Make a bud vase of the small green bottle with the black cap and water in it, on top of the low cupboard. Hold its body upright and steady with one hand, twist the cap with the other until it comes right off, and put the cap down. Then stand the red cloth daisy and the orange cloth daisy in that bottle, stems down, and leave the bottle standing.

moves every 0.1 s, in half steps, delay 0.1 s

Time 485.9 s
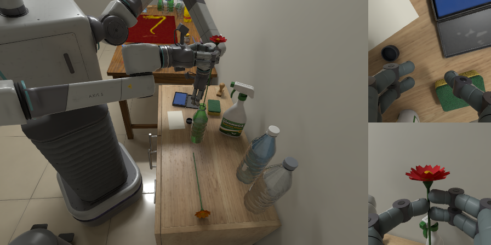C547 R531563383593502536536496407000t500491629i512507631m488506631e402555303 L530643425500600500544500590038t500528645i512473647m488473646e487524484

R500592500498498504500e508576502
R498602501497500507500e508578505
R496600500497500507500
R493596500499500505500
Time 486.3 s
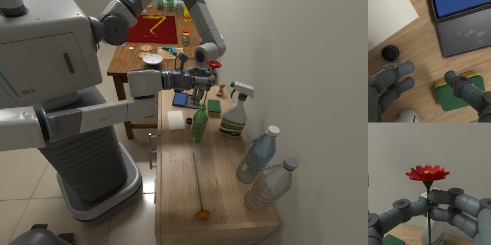C547 R532584383593507536537496407000t500491629i512507631m488506631e404570303 L530643425500600500544500590038t500528645i512473647m488473646e487524485

R493584500498500504500
R493572500498500504500
R493558500
R493546500499500503500
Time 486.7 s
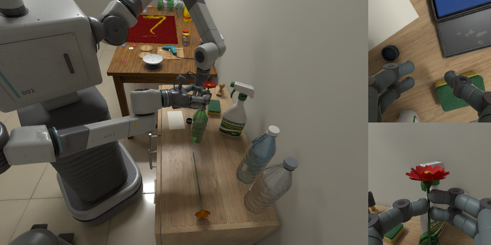C547 R531602383593510536537496407000t500491629i512507631m488506631e403583303 L530643425500600500544500590038t500528645i512473647m488473646e487524484

R495526499
hold
hold
hold
Rt500502499i500498499m500499499
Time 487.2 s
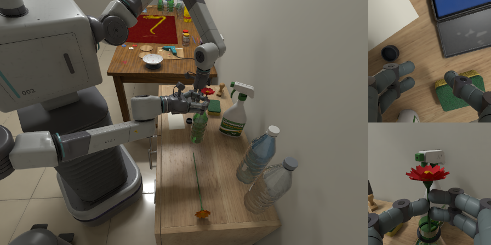C547 R531608383593511536537496407000t500491629i512507631m488506631e402588304 L530643425500600500544500590038t500528645i512473647m488473646e487524485

Rt500499500i500499500m500499500
Ri500501500m500501500
Rt500498500i500502500m500502500
Rt500498500i500503500m500503500
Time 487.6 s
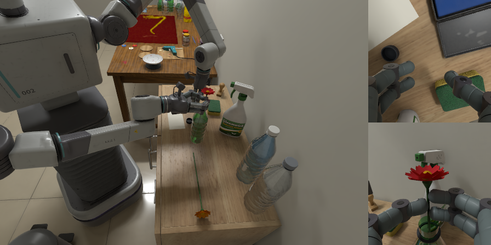C547 R531608383593511536537496407000t500490630i512507631m488507631e402587304 L530643425500600500544500590038t500528645i512473647m488473646e487524484

Rt500497500i500504500m500504500
Rt500492500i500509500m500509500
Rt500490500i500512500m500512500
hold
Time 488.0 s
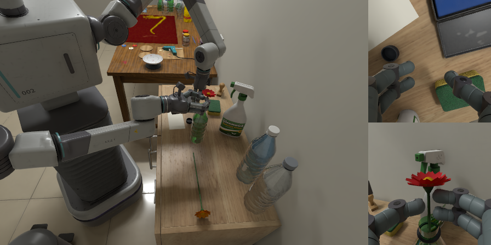C547 R531608383593511536537496407011t500484630i512513631m488513631e402587304 L530643425500600500544500590038t500528645i512473647m488473646e487524484

hold
hold
hold
hold
hold
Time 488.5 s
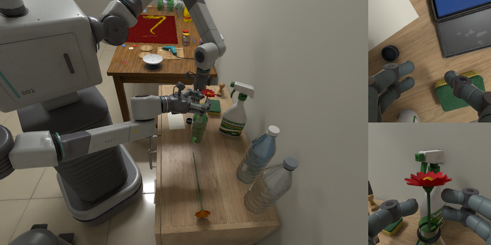C547 R531608383593511536537496407026t500478630i512521631m488521631e402587304 L530643425500600500544500590038t500528645i512473647m488473646e487524484

R484496496
R461492486
R449486465505506504500
R451480441515514510500e464468451
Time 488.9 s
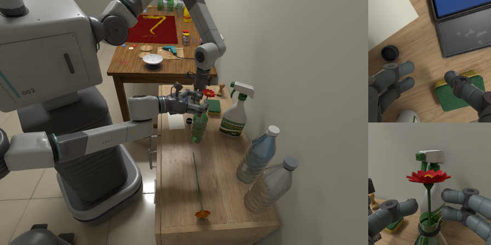C547 R527607382593511536537496407026t500478630i512521631m488521631e401586301 L530643426500600500544500590038t500528645i512473647m488473646e487524484

R462486425525522515500
R476502424530528519500
R485516428530532524500
R490526424530532527500
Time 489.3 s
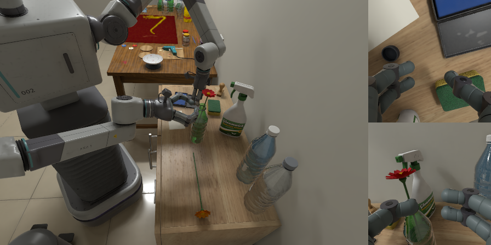C547 R520606369595515527525512404026t500478630i512521631m488521631e393579291 L529643425500600500544500590038t500528645i512473647m488473646e487524485

R492536423529532525500
R495538424527532526500
R496542426528534528500
R498540434528534528500
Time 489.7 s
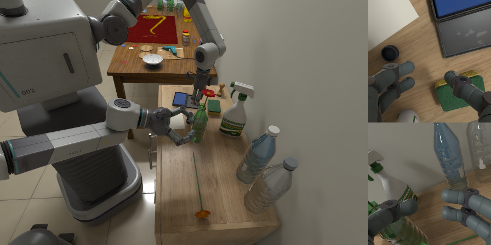C547 R518613352595529509498535407026t500478630i512521631m488521631e390576288 L530643425500600500544500590038t500528645i512473647m488473646e487524485

R498538438528532528500
R501534443526530529500e509488507
R501534446529532529500e512490509
R500534449528532528500
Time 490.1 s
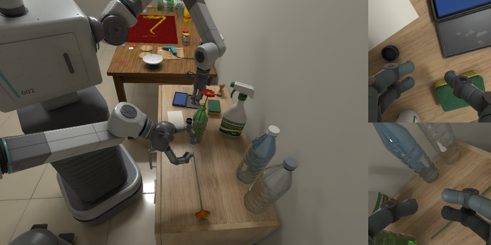C547 R518624335586551493464551422026t500478630i512521631m488521631e390573288 L530643425500600500544500590038t500528645i512473647m488473646e487524485

R502532448528532528500
R501530451528532528500
R503532454530532527500
R503536454530532527500
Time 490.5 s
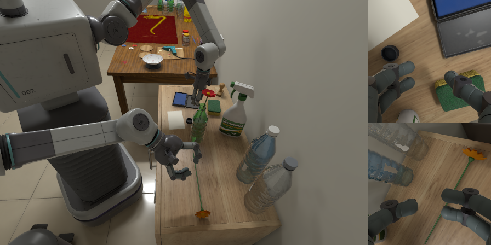C547 R519632324571569488437555446026t500478630i512521631m488521631e392570290 L530643425500600500544500590038t500528645i512473647m488473646e487524485

R506540455530530527500
R508544455530530527500
R510546459526528524500
R513546467518520519500
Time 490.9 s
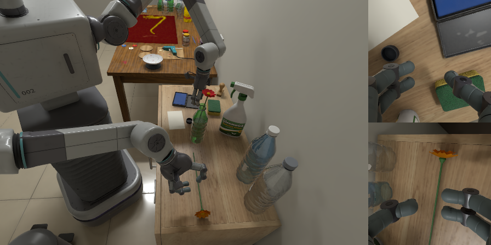C547 R520642314553584491417550475026t500478630i512521631m488521631e397573295 L530643425500600500544500590038t500528645i512473647m488473646e487524485

R508534479511512510500
R502514492505506504500
hold
hold
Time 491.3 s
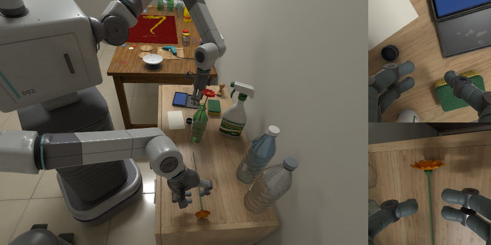C547 R523650309544590494411543489026t500478630i512521631m488521631e402578301 L530643425500600500544500590038t500528645i512473647m488473646e487524484

hold
R507520496t500506500i500495500m500495500
R519542493
R521548497i500495500m500495500
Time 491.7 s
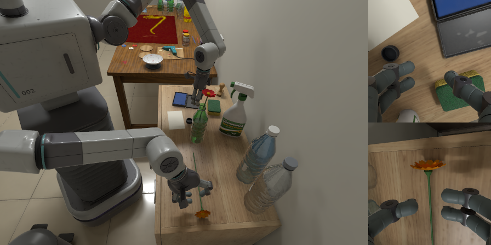C547 R523651309544590494411543489024t500479630i512521631m488520631e403579302 L530643425500600500544500590038t500528645i512473647m488473646e487524485

R518538499499502498500t500501499i500499499m500499499
R509522499t500502498i500497498m500498498
Rt500498500i500499500m500499500
Rt500501499i500497499m500497499
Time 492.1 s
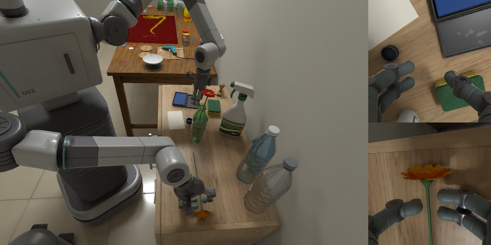C547 R528660308544590494410543489015t500484629i512516630m488516630e407585310 L530643425500600500544500590038t500528645i512473647m488473646e487524485

Rt500500501i500500501m500500501
Rt500502500i500499500m500499500
Rt500504501i500496501m500496501
hold
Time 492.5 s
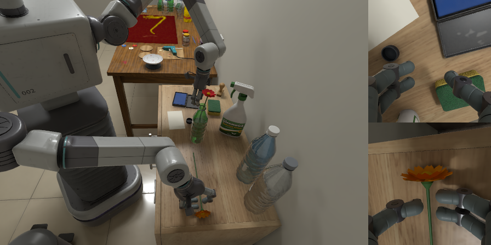C547 R528660308544589494411544490013t500485629i512515630m488514630e407585310 L530643425500600500544500590038t500528645i512473647m488473646e487524485

Rt500504500i500495500m500496500
Rt500504500i500495500m500495500
Ri500495500m500495500
Rt500504500i500495500m500495500
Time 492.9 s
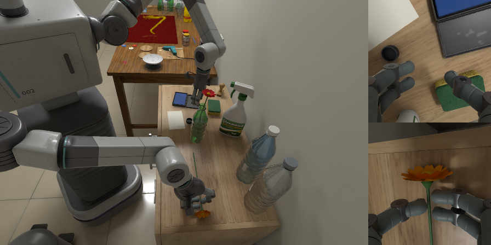C547 R528660308544589494411544489003t500489629i512509631m488509631e407585310 L530643425500600500544500590038t500528645i512473647m488473646e487524485

Rt500504500i500496500m500496500
R496494500t500500499i500499499m500499499
R496478500499498498500t500502498i500498498m500498498
R496458500495496496500t500502497
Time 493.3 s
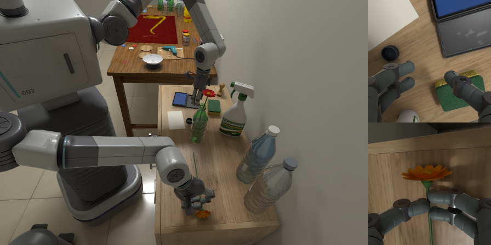C547 R528660308544589494411544489000t500491630i512506631m488506631e407585310 L530643425500600500544500590038t500528645i512473647m488473646e487524485

R491434505485490486500t500504498i500497499m500497499e480458458
R485418514474482476500i500496499
R476406519468476473500t500505497i500496498m500496498
R472402528467474471500
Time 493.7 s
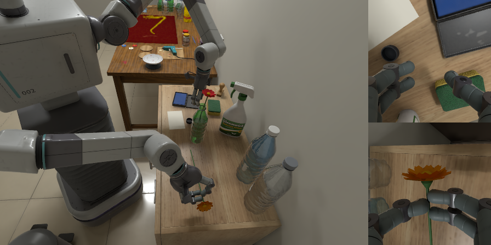C547 R526645309556582486418552474000t500491630i512506631m488506631e402577301 L530643425500600500544500590038t500528645i512473647m488473646e487524485

R469400535465476469500t500506496i500495497m500495497
R467400538465476469500
R464400542467476468500
R466404541469478467500t500507495i500494497m500494497
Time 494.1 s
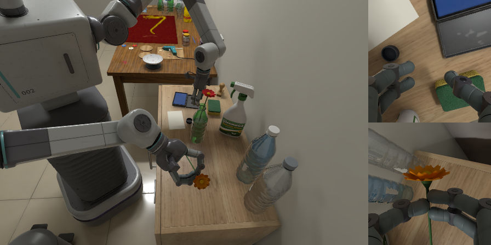C547 R520623317575563479438557447000t500491629i512506631m488506630e392567290 L530643425500600500544500590038t500528645i512473647m488473646e487524485

R465402544469476467500
R467404543469476467500
R467404545471476466500
R468406547472476465500
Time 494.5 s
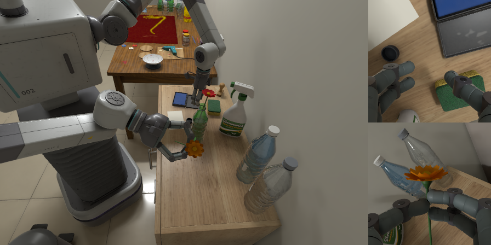C547 R514603326591538482463554425000t500491629i512505631m488506631e384562284 L530643425500600500544500590038t500528645i512473647m488473646e487524485

R469404549472476465500
R470408548472474465500
R472406551472472465500
R476408554472472465500
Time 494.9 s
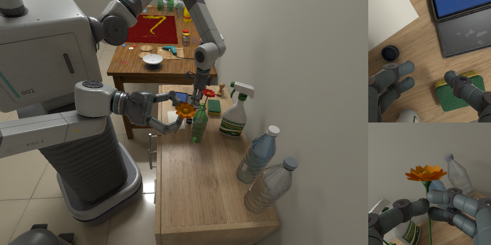C547 R508582337599511495491543410000t500491629i512505631m488505631e378561280 L530643425500600500544500590038t500528645i512473647m488473646e487524485

R481412558472472465500
R486418562472470465500
R495422573473468467500
R504434581474468469500
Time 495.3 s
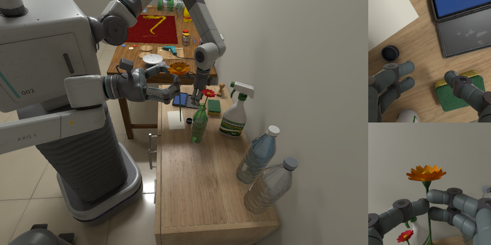C547 R505563350598487517519522404000t500491629i512505631m488505631e376561279 L530643425500600500544500590038t500528645i512473647m488473646e487524485

R517456592476470472500
R529480592481474479500
R534500580486482485500
R528510558492490491500
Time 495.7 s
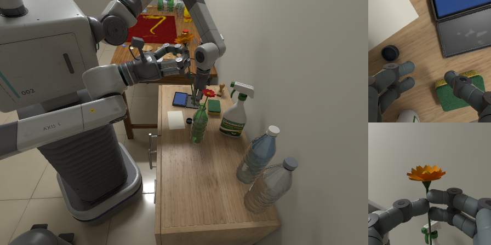C547 R510556370589475539541502409000t500491629i512505631m488505630e385569284 L530643425500600500544500590038t500528645i512473647m488473646e487524485

R512506532495496496500
hold
hold
hold
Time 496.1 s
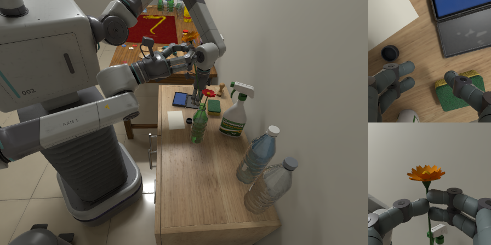C547 R513558376587474542543498410000t500491629i512505631m488505630e391573289 L530643425500600500544500590038t500528645i512473647m488473646e487524484

hold
hold
hold
R497496502
hold
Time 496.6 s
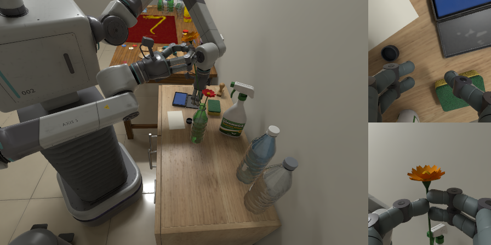C547 R513558376587474542543498410000t500491629i512505631m488505630e391573289 L530643425500600500544500590038t500528645i512473647m488473646e487524484

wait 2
R501504506
R508512509
R510520508
R509530507
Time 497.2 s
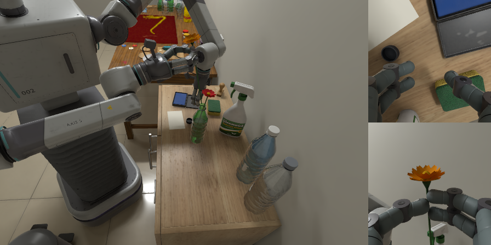C547 R514560377587474542543498410000t500491629i512505631m488505630e392574290 L530643425500600500544500590038t500528645i512473647m488473646e487524484

R509546507
R511564507
R515580510
R519590512499500503500
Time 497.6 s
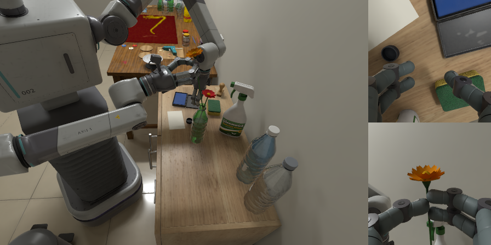C547 R518572378587473542543498410000t500491629i512505631m488505630e394581293 L530643425500600500544500590038t500528645i512473647m488473646e487524484

R522594513497500507500
R522588510496500509500
R520580509496500509500
R517570509498500508500
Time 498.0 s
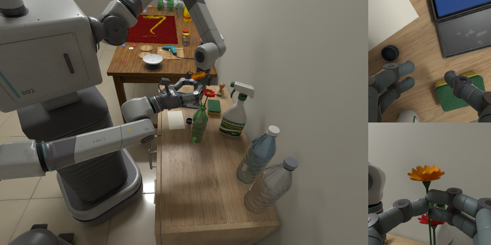C547 R523592381588479543543499410000t500491629i512505631m488505630e397589298 L530643425500600500544500590038t500528645i512473647m488473646e487524484

R511556507497500507500
R508548505497500507500
R502524503
hold
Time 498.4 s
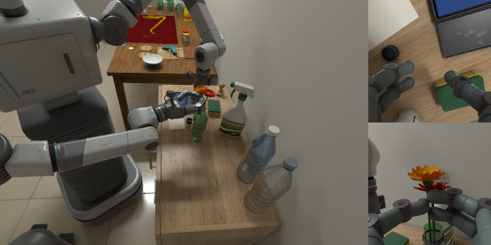C547 R526604382589483543543499410000t500491629i512505631m488505631e400592303 L530643425500600500544500590038t500528645i512473647m488473646e487524484

R496498500
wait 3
Rt500504497i500497498m500497498
Rt500499500i500499500m500499500
Ri500501500m500501500
Rt500498500i500502500m500502500
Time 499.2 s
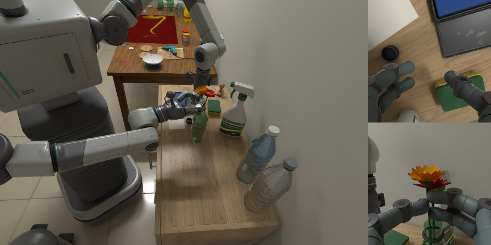C547 R526605382589484543543499410000t500491629i512505631m488505631e400593303 L530643425500600500544500590038t500528645i512473647m488473646e487524484

Rt500497500i500503500m500503500
Rt500494500i500508500m500508500
Rt500489500i500513500m500513500
Rt500487501i500515500m500515500
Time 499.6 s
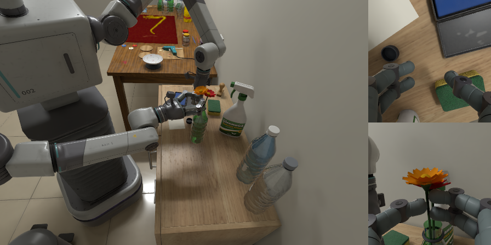C547 R526605382589484543543499410004t500487629i512508631m488508631e400593303 L530643425500600500544500590038t500528645i512473647m488473646e487524484

Rt500491501
hold
Rt500499500
Rt500500499
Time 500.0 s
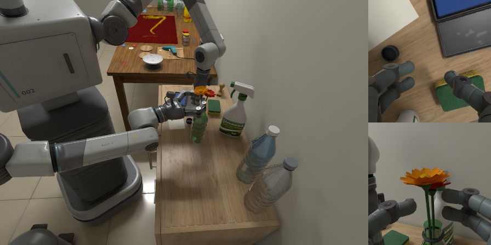C547 R526605382589484543543499410029t500476630i512522631m488522631e400593303 L530643425500600500544500590038t500528645i512473647m488473646e487524484

hold
hold
R488498495
R472500489
R454502478e472500468
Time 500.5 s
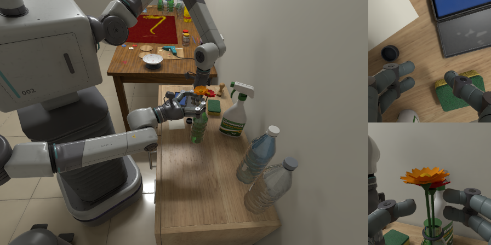C547 R525605381589484543543499410030t500476629i512523631m488523631e399593302 L530643425500600500544500590038t500528645i512473647m488473646e487524484

R439504469
R430504460
R430504460
R436502463
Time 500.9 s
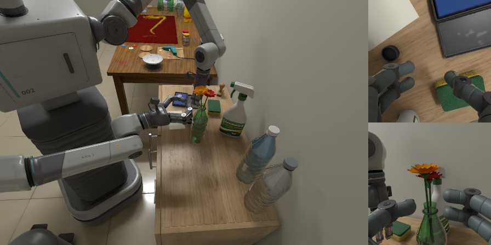C547 R512607374589484543543499410030t500476629i512523631m488523631e390594293 L530643425500600500544500590038t500528645i512473647m488473646e487524485

R451500473
R466498483
hold
hold
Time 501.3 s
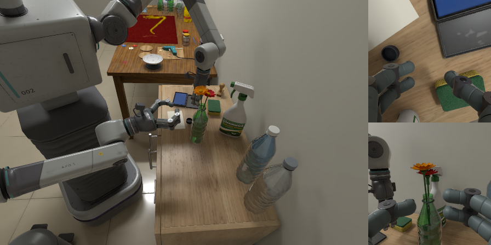C547 R503607369589484543543499410030t500476629i512523631m488523631e381594286 L530643425500600500544500590038t500528645i512473647m488473646e487524485

hold
hold
hold
hold
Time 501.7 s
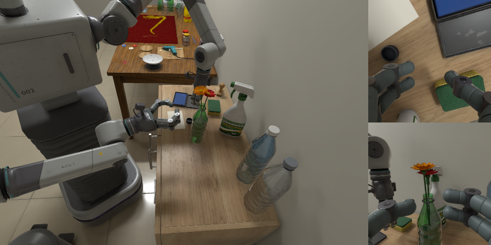C547 R503607369589484543543499410030t500476629i512523631m488523631e381594286 L530643425500600500544500590038t500528645i512473647m488473646e487524485

hold
hold
hold
hold
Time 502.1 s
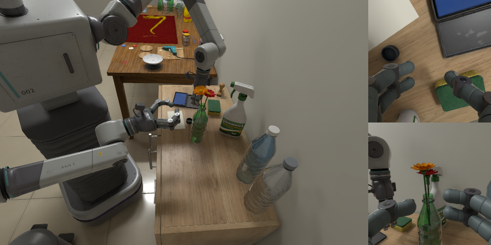C547 R503607369589484543543499410030t500476629i512523631m488523631e381594286 L530643425500600500544500590038t500528645i512473647m488473646e487524485

done
